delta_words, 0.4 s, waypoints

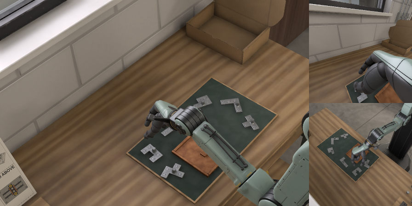R -91 1316 1068, -54 84 2, 4 0 100, 17, tips 19 29 149, 20 79 150, 8 52 90, -14 48 80. Base. Camera 1479, -4 74 67, 100 5 0

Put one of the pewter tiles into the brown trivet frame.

R right 8 down 62 away 3 cw 5 tipleft 1 close 7t500507499i501495499m500500500r500500500 B500500500
